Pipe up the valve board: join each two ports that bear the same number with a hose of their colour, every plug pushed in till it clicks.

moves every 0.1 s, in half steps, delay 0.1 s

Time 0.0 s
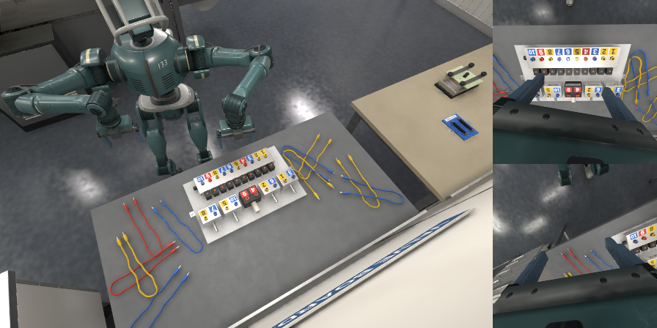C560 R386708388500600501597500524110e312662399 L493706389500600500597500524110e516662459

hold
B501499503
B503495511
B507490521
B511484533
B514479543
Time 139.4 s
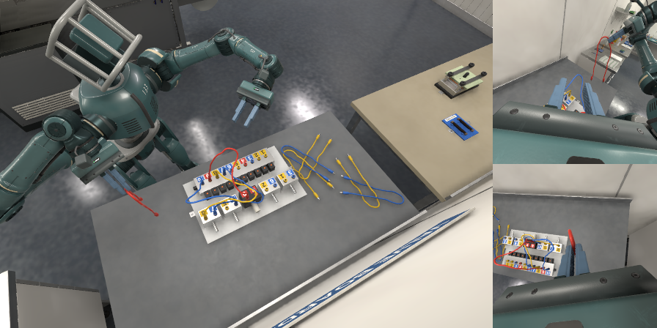C560 R421658318545580460434501425005e343655306 L494657376452533419414500551032e482659482

R504376525488484486500e517450527 L454474516496510502500
R506380524490486485500e518450529 L481488508
R505390522490486485500e516454530 L495496503
R502416517492488489500 L500500500
R501446511496492493500 L500500500500502500500
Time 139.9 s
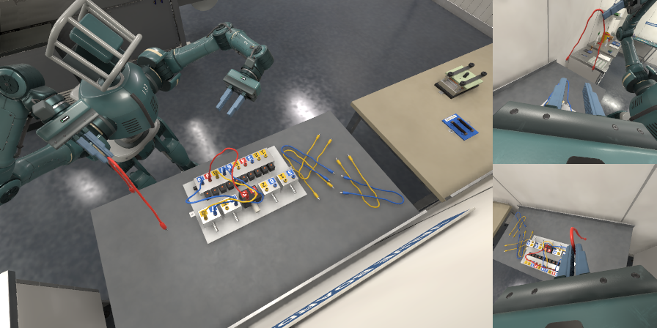C560 R422627324561569460445501417005e347642313 L484650380445530422418500557032e481657486

R500474504
R500492500499500498500
L499502498
hold
hold
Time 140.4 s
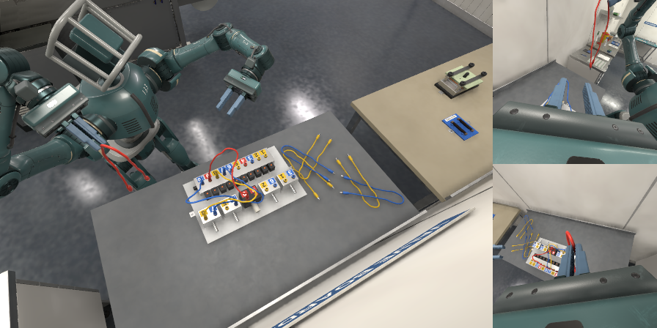C560 R422619325564566461448501415005e348639316 L484650380445530422419500558032e481657485

hold
hold
hold
hold
hold
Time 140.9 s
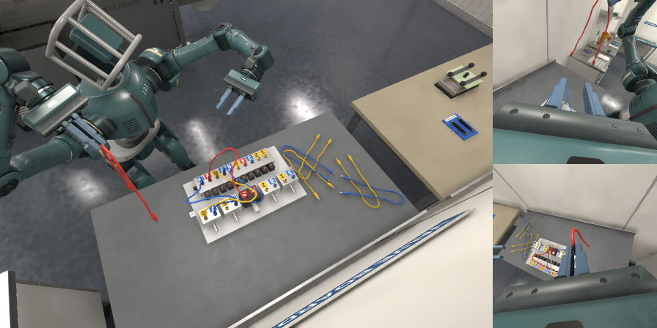C560 R422619325564566461448501415005e348639315 L484651380445530422419500558032e481657485

hold
hold
hold
hold
hold
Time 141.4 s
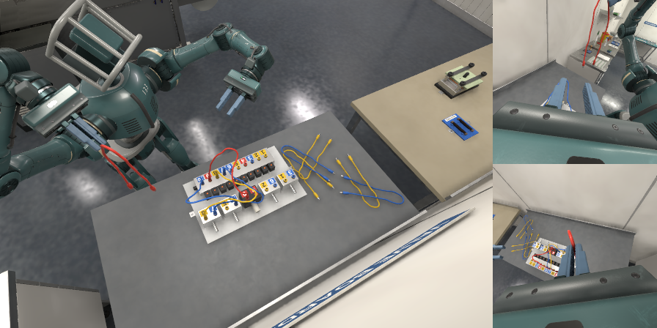C560 R422619325564566461448501415005e348639315 L484651380445530422419500558032e481657485

hold
hold
hold
hold
hold
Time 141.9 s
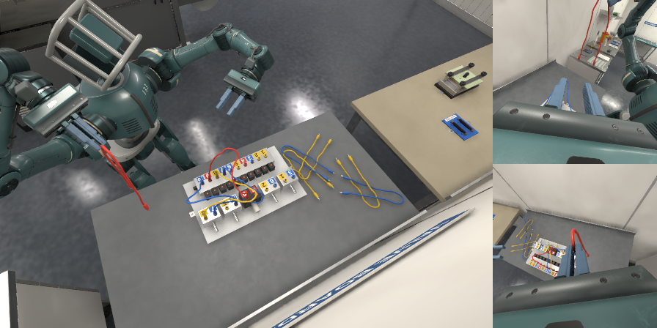C560 R422619325564566461448501415005e348639315 L484651380445530422419500558032e481657485

hold
hold
hold
hold
hold
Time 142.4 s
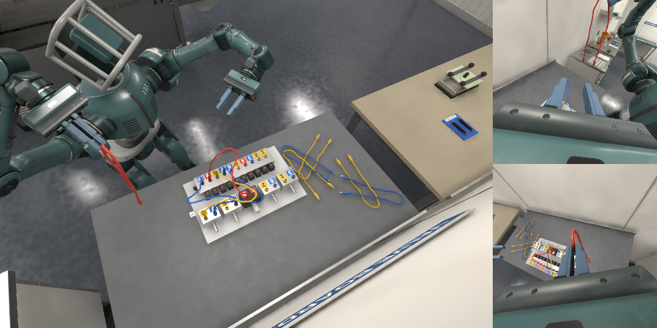C560 R422619325564566461448501415005e348639315 L484651380445530422419500558032e481657485

hold
hold
hold
hold
hold
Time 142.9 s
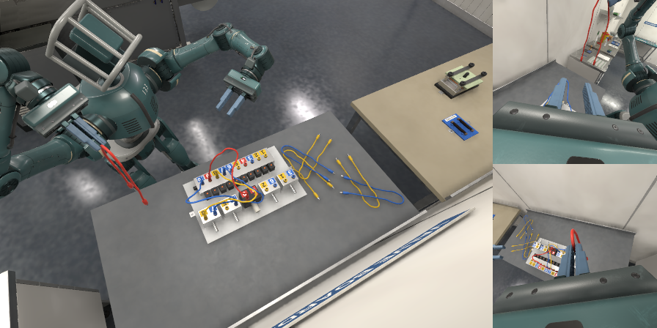C560 R422619325564566461448501415005e348639315 L484651380445530422419500558032e481657485

hold
hold
hold
hold
hold
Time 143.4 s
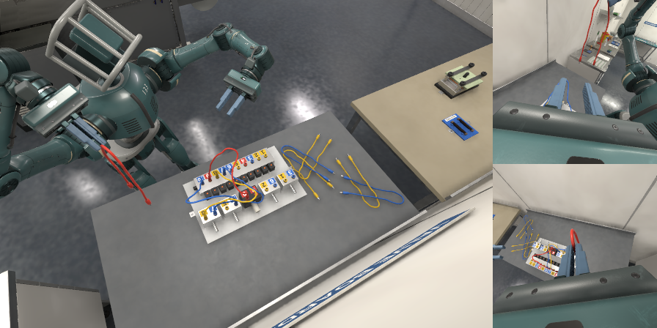C560 R422619325564566461448501415005e348639315 L484651380445530422419500558032e481657485

hold
hold
hold
hold
hold
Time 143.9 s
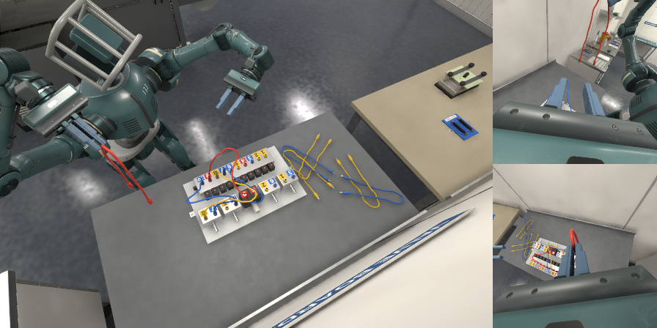C560 R422619325564566461448501415005e348639315 L484651380445530422419500558032e481657485

hold
hold
hold
hold
hold
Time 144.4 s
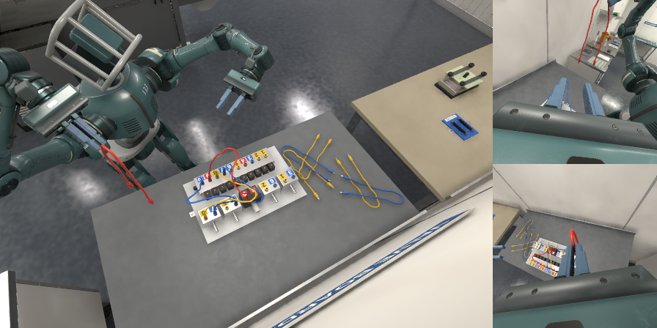C560 R422619325564566461448501415005e348639315 L484651380445530422419500558032e481657485

L483506482502498499500
L461514462505496497500
L438524438511496494500
L422530422513494491500
L415534414513492491500e483460450
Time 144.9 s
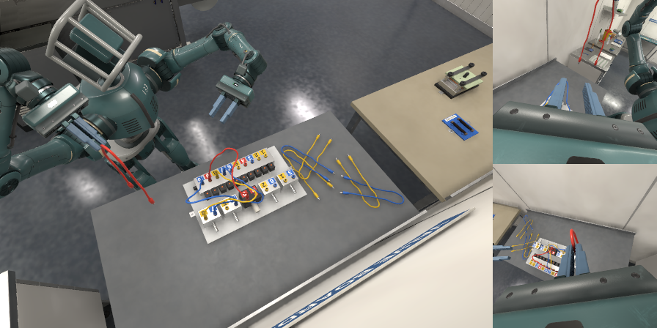C560 R422619325564566461448501415005e348639315 L475654371447536423417499556032e480654480

L413534413513492491500e475454441
R500500500 L414534415514492492500e470454432
L414534415514494492500e466456423
L415536414513494491500e458460418
L417538413511494492500e451466413
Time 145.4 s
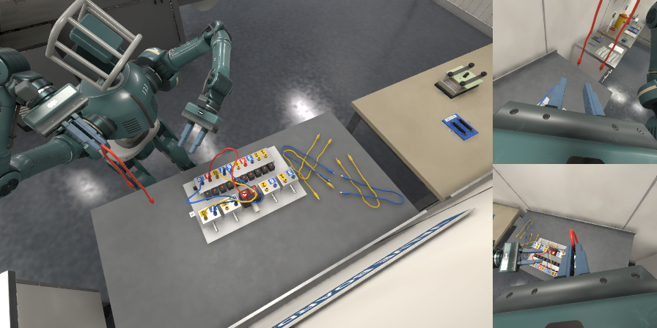C560 R422619325564566461448501415005e348639315 L454662350455548425414499551032e474644466

L423540414511494494500
L432542419509494495500
L451540433
L466534450
L485522472
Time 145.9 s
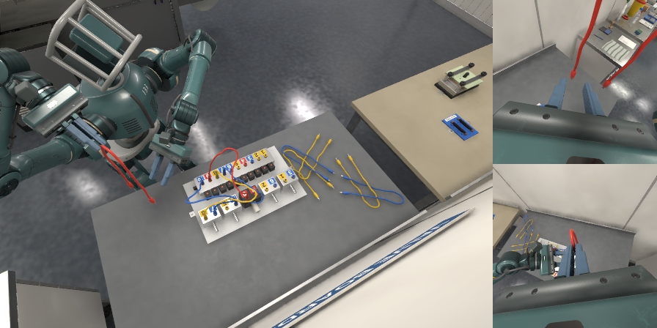C560 R422619325564566461448501415005e348639316 L435674328461557428412500547032e461641441

L493510488
hold
hold
hold
L499508489
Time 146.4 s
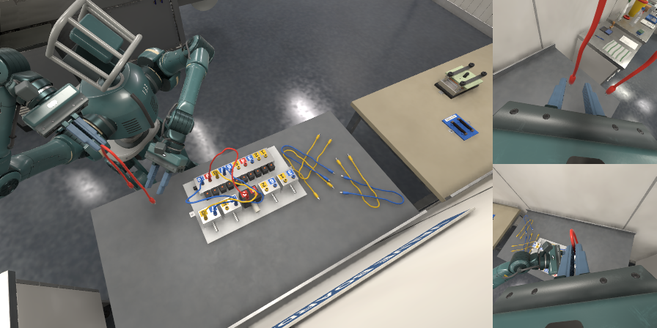C560 R422619325564566461448501415005e348639316 L433676325461557427412500547032e461641439

L498518479502500499500
L494524472
L490520473
L490516481
L493510488
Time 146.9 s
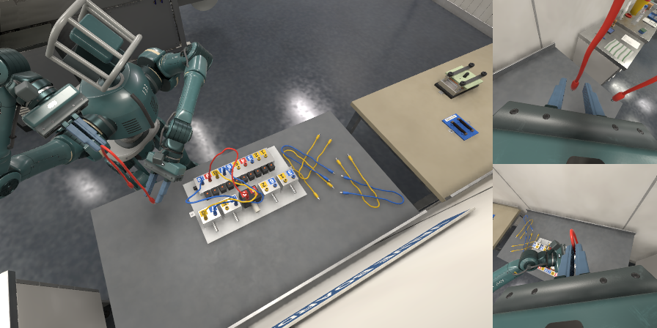C560 R422619325564566461448501415005e348639316 L432680319461558428412500547032e459645433

hold
hold
hold
L500500500500500500468
hold
hold
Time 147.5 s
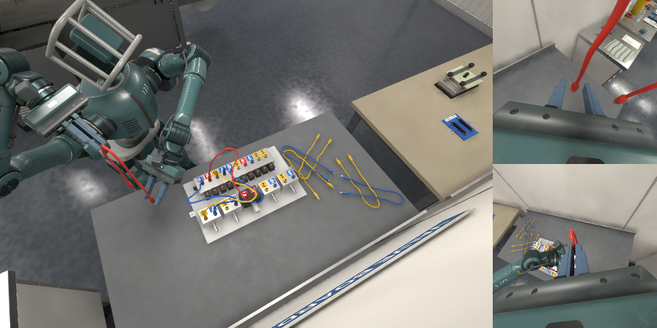C560 R422619325564566461448501415005e348639316 L431681318461558428412500547026e458645432

hold
hold
hold
R496502497 L503496501
R484510488500494500500 L508478502500496500500
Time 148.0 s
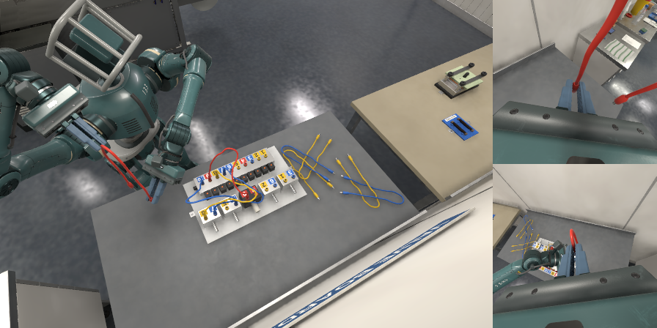C560 R422619325564566461448501415005e348639316 L431681318461558428412500547011e458645432

R465520473500488500500 L514456506500490500500
R441534457500480500500 L524430510498486501500
R422544444500476500500 L530412514498482501500
R415548439500472500500 L535404515498482501500e471452527
R419548441501474502500 L533408514500482500500
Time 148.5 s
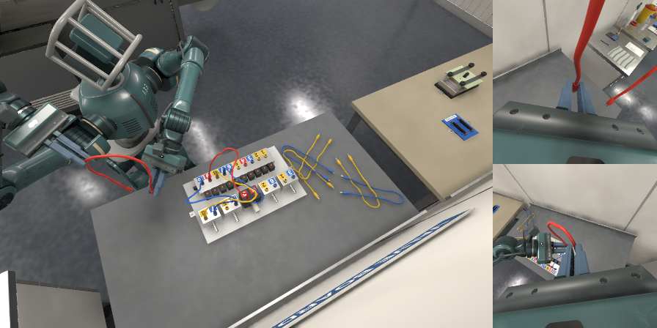C560 R411626317569565469459501409005e338651309 L436668320468557424408500539011e456638437

R433540452501478502500 L524430510500486500500
R452528465501484502500 L515456508500492500500
R474514482 L509482504498496501500
R493506495498498501500 L505492502
R501500502
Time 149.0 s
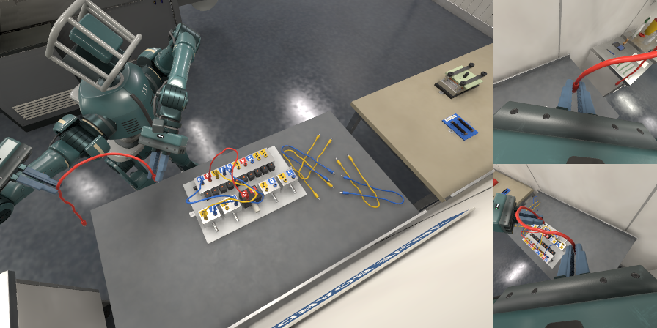C560 R396635306573566482475501403005e327667306 L442652323476556421404500529011e451631441

hold
hold
hold
L499502498
hold
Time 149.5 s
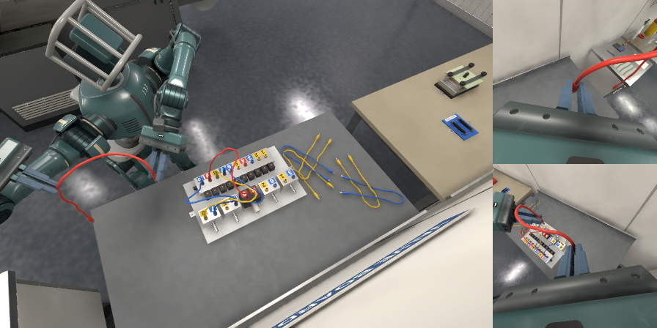C560 R396634306573566481475500403005e327667306 L442652323476556421404500529011e451631441

hold
hold
hold
hold
hold
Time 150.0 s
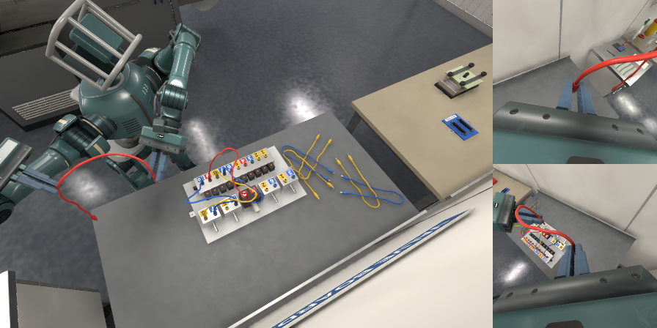C560 R396634306573566481475500403005e327667306 L442652323476556421404500529011e451632440

hold
hold
hold
hold
hold
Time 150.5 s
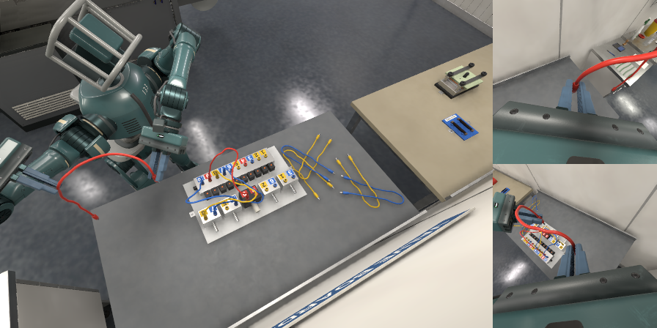C560 R396634306573566481475500403005e327667306 L442652323476556421404500529011e451632440

hold
R476506502500500500527
R452512503499500498500
R446512501
R457510500
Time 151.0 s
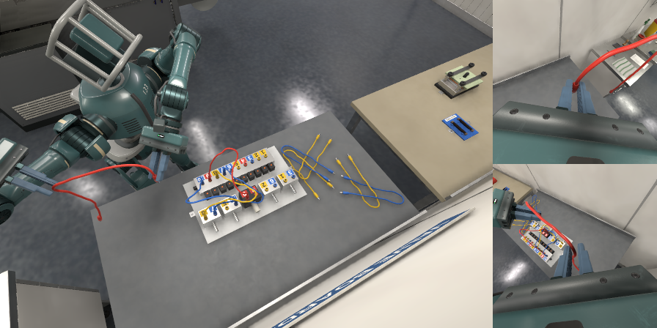C560 R391636306573565481475500403017e325669306 L442652323476556421404500529011e451632440

R465510503 L500500500
R465510503501500497500
R465510503
R464508501e477516508
R472516499498496496500e470528512 L500496500
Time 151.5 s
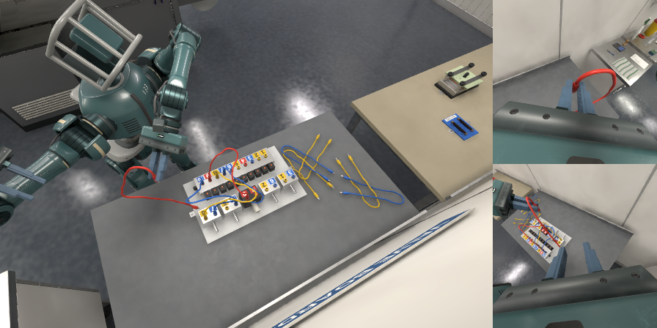C560 R381638307575564481475501403032e320675307 L442652323476556421404500529011e451632440

R500546487495480478500e469588510 L505478502500496500500
R528580472494464460500e460644519 L508454502500490500500
R546596462497458452500e445654545 L513428502502484499500
R551596464499458455500e439624564 L516412505502482499500
R551596468501456463500 L516404509500482500500
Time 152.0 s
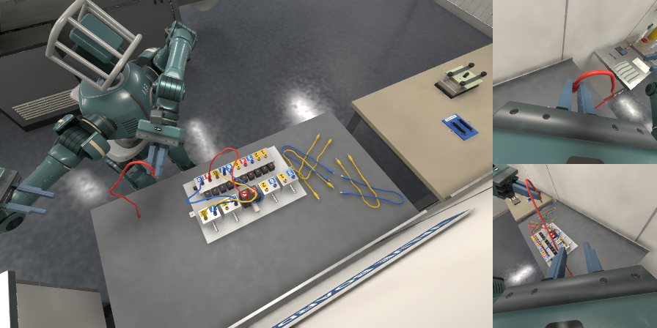C560 R385655301591541500499501400032e307705315 L444641323483557419402500521011e444628440

R552598466501456472500 L517410507498482501500
R551602464502456483500 L513436502498486501500
R548604463501456493500e512500489 L507460501500492500500
R546602467499458498500e520476474 L505482502500496500500
R542594468497462504500e521448466 L503494501
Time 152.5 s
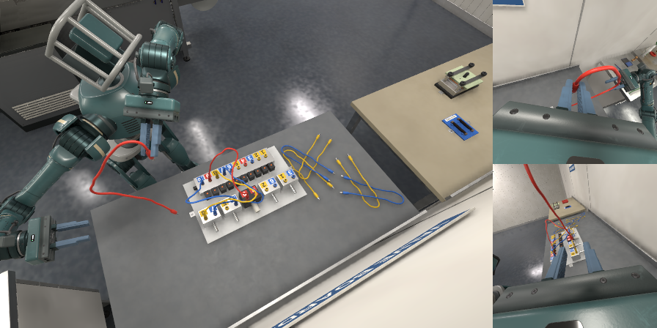C560 R396679293591524534535501406032e306711319 L447624324492556418400500510011e438627435

R531572477496472505500 L500500500
R519546485496482505500
R508522494
hold
hold
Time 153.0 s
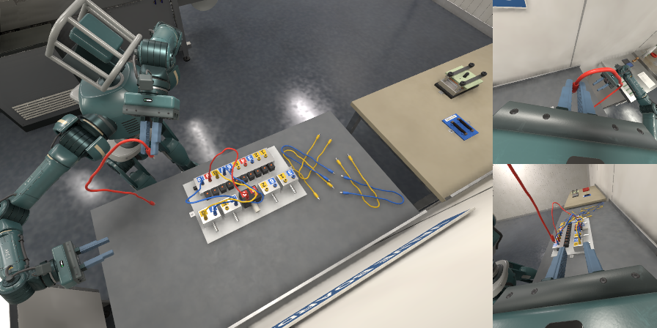C560 R403695288580527553555500417032e310701312 L447623325493556417400500509011e437627435

hold
hold
hold
L502498499
hold
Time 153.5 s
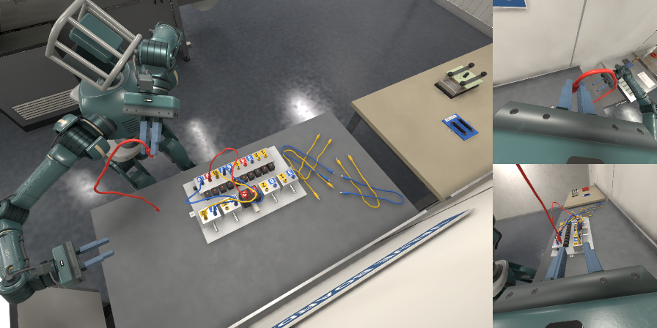C560 R403695288580527553555500416032e310701313 L447623325493556417400500509011e438627435

L500500500
hold
hold
hold
hold
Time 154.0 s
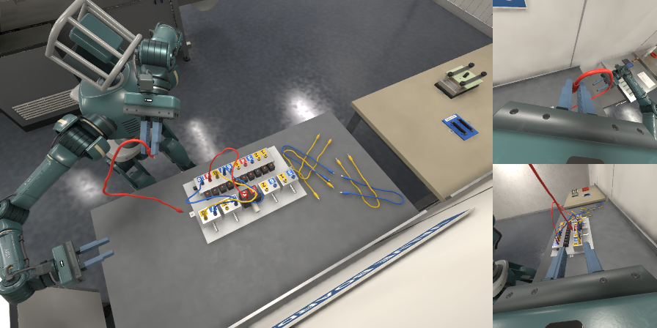C560 R403695288581528553555500416032e310701313 L447623325493556417400500509011e438627435

hold
hold
hold
hold
hold
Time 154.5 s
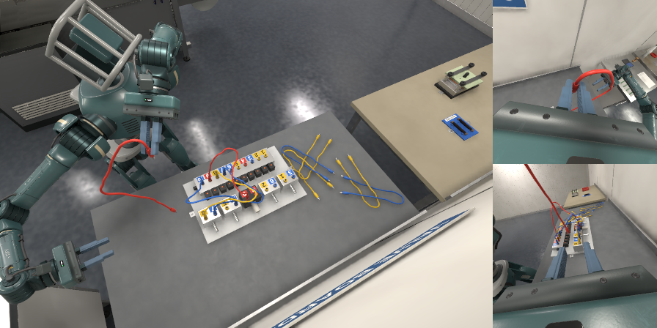C560 R403695288581528553555500416032e310701313 L447623325493556417400500509011e438627435

hold
hold
hold
hold
hold
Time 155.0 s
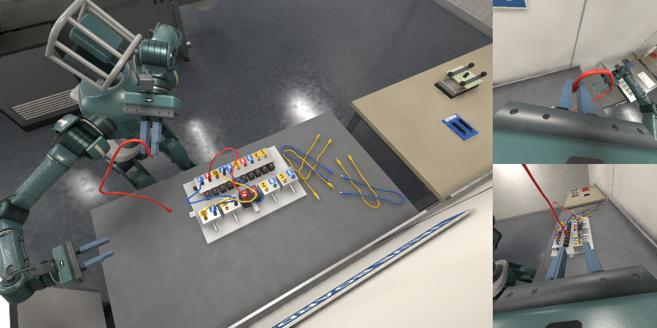C560 R403695288581528553555500416032e310701313 L447623325493556417400500509011e438627435

hold
hold
hold
hold
hold
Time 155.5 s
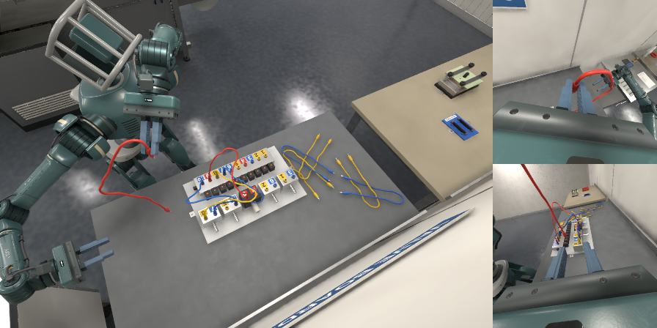C560 R403695288581528553555500416032e310701313 L447623325493556417400500509011e438627435

hold
hold
hold
hold
hold
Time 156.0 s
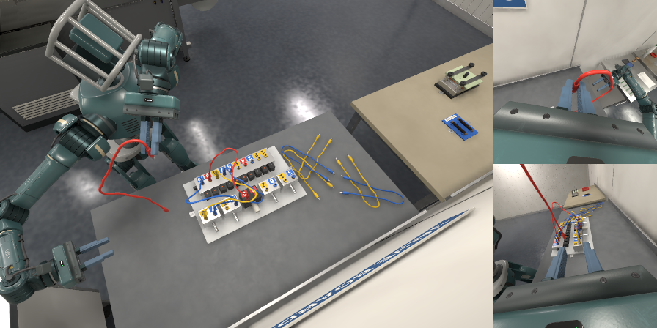C560 R403695288581528553555500416032e310701313 L447623325493556417400500509011e438627435

hold
hold
hold
hold
hold
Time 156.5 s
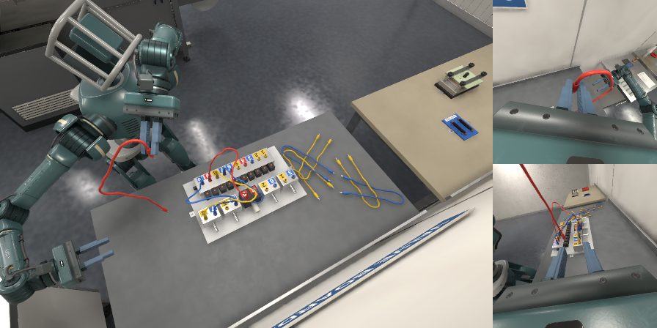C560 R403695288581528553555500416032e310701313 L447623325493556417400500509011e438627435

hold
hold
hold
hold
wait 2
L513500507
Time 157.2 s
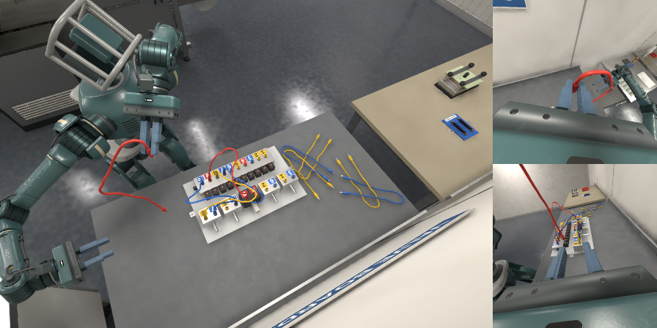C560 R403695288581528553555500416032e310701313 L447623325493556417400500509011e438627435

L528500514
L547500525
L558498528
L553500526
L537500519
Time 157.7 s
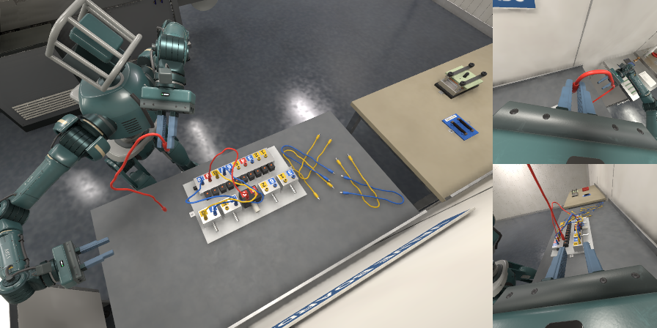C560 R403695288581528553555500416032e310701313 L457623329492556417400500509011e442628438

L519500510
hold
hold
hold
hold
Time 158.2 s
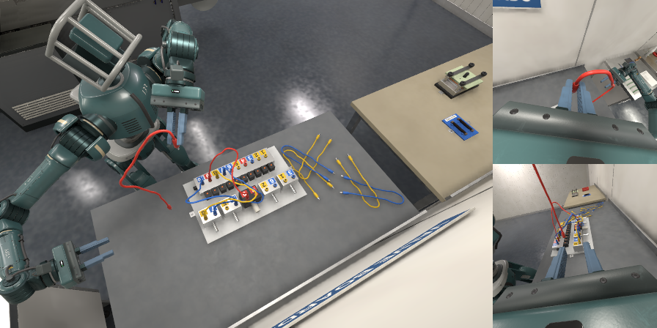C560 R403695288581528553555500416032e310701313 L461623331493556418400500509011e445628440

hold
hold
hold
hold
hold
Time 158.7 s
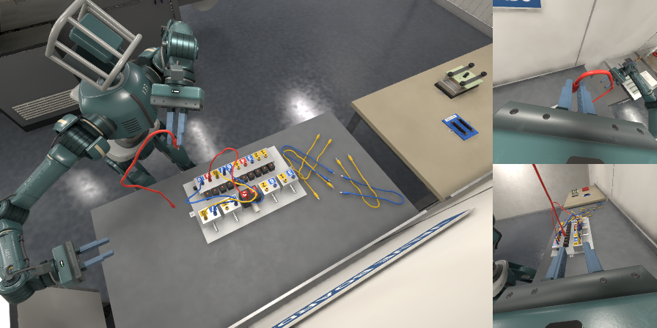C560 R403695288581528553555500416032e310701313 L461623331493556417400500509011e445628440

hold
hold
hold
hold
hold
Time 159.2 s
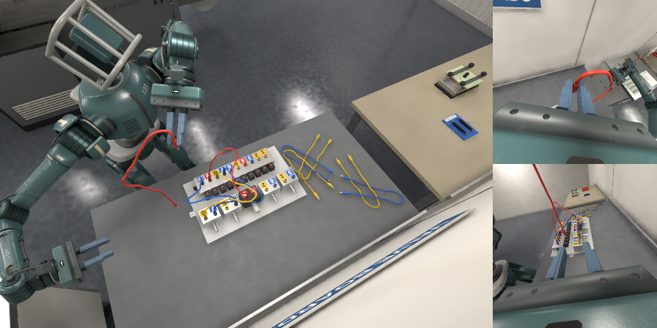C560 R403695288581528553555500416032e310701313 L461623331493556417400500509011e445628440

hold
hold
hold
hold
hold
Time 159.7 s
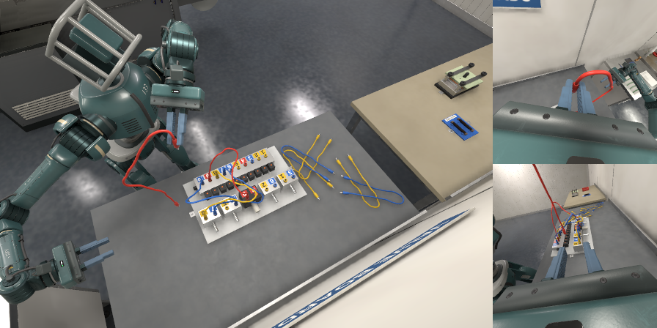C560 R403695288581528553555500416032e310701313 L461623331493556417400500509011e445628440

hold
hold
hold
hold
hold
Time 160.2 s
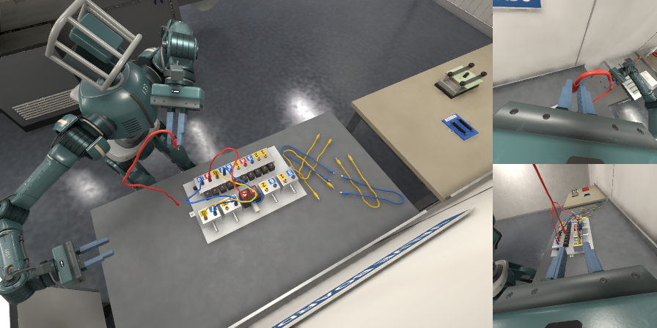C560 R403695288581528553555500416032e310701313 L461623331493556417400500509011e445628440

hold
hold
hold
hold
hold
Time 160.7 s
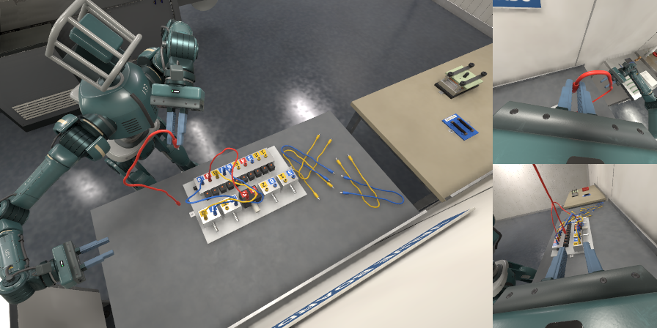C560 R403695288581528553555500416032e310701313 L461623331493556417400500509011e445628440

hold
hold
hold
R515510519500498500500
R533520541498496501500
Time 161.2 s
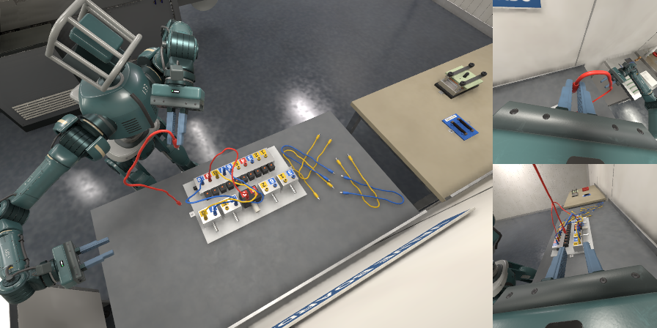C560 R403695288581527553555500416032e310701313 L461623331493556417400500509011e445628440

R552532568497496504500
R565538583496496505500e494484501
R569542592497494506500e501468493
R572544593497494506500e510458485
R574542588497496504500e527462479
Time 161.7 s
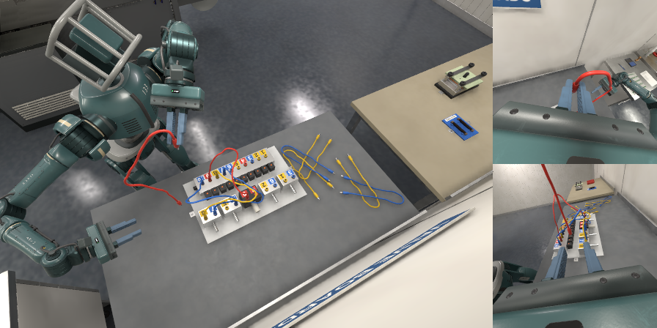C560 R420706310576533556559500419032e311696311 L461623331493556417400500509011e445629439

R575540580e537460471
R564532561498498501500
R550524543
R530512522
R513506511
